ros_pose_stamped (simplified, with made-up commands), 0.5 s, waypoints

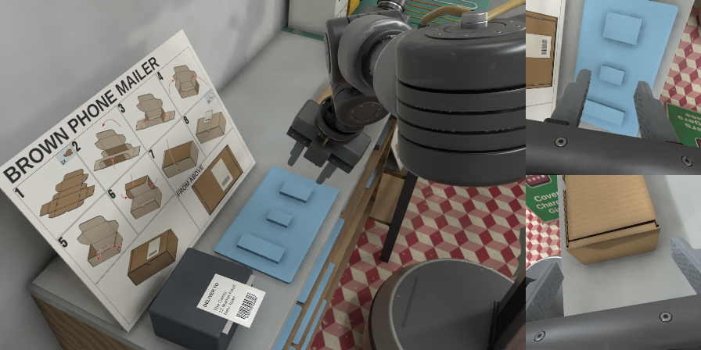R 473 -150 924, 3 77 -64, 100 -3 0, 110. L 448 339 984, 31 -16 -93, -95 2 -32, 45. Base. Camera 281 895 1524, 29 -65 -70, -90 -43 2
right_pose: {position: {x: 0.4733, y: -0.1500, z: 0.9238}, orientation: {x: -0.651, y: -0.630, z: -0.305, w: 0.294}}
right_gripper: {position: 0.1100}
left_pose: {position: {x: 0.4480, y: 0.3391, z: 0.9841}, orientation: {x: -0.677, y: 0.713, z: -0.171, w: 0.058}}
left_gripper: {position: 0.0452}
base: {forward: 0.0000, left: 0.0000, turn_left: 0.000}

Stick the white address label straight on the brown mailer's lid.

right_pose: {position: {x: 0.4866, y: -0.1375, z: 0.9588}, orientation: {x: -0.643, y: -0.626, z: -0.317, w: 0.308}}
right_gripper: {position: 0.0486}
left_pose: {position: {x: 0.4272, y: 0.4657, z: 0.9731}, orientation: {x: -0.660, y: 0.701, z: -0.255, w: 0.087}}
left_gripper: {position: 0.0421}
base: {forward: 0.0000, left: 0.0000, turn_left: 0.001}
